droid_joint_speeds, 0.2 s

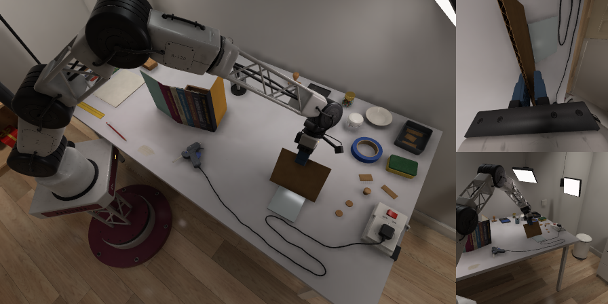R joints 6 41 10 77 -30 77 -132, 979 -188 107, -39 -46 -80, -52 -61 60, 11. Camera 710 -614 903, 1 54 -84, 99 -15 -8

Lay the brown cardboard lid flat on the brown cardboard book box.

[-0.01, 0.01, -0.01, -0.01, 0.01, 0.01, 0.00, 1.00]
